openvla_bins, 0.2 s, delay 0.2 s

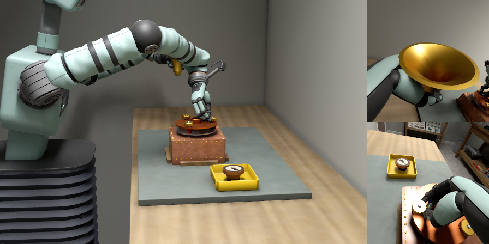R 82 -13 1603, 44 89 8, -50 32 -81, 3, tips 5 34 100, 18 54 105, 5 46 102. L -22 -212 1980, 9 53 -84, -100 4 -8, 27, tips 13 -19 105, 20 -58 105, 5 -60 105. Base. Camera 1363, -1 -97 -25

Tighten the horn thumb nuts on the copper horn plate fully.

128 128 128 128 128 128 39 128 126 128 129 130 128 128 130 128 128 128 128 128 128 128 39 128 128 128 128 128 128 128 128 128 128 128 128
